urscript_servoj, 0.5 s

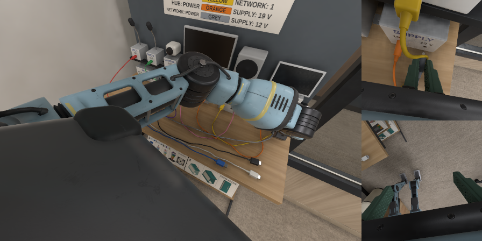R joints 153 56 -102 113 114 -98 56, 433 -276 307, 0 0 -100, 0 -100 0, 110. L joints 114 2 -110 62 59 -65 89, 687 28 42, 56 14 -82, 24 -97 0, 11. Torso joints 392. Base. Head 44 50. Camera 174 54 511, 46 45 -77, 70 -71 0
servoj([2.6675, 0.9797, -1.7844, 1.9666, 1.9937, -1.7158, 0.9818]) # right
rq_move(0) # right
servoj([1.9948, 0.0307, -1.9225, 1.0819, 1.0257, -1.1337, 1.5465]) # left
rq_move(228) # left
set_torso([0.392])
set_base([0.000, 0.000, 0.0000])
set_head([0.7744, 0.8729])

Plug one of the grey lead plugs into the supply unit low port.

servoj([2.6662, 0.9784, -1.7850, 1.9635, 1.9929, -1.7155, 0.9798]) # right
servoj([1.9754, 0.0046, -1.9075, 0.9797, 1.0392, -1.1020, 1.4779]) # left
rq_move(255) # left
set_base([0.000, 0.000, 0.0001])
set_head([0.7725, 0.8728])
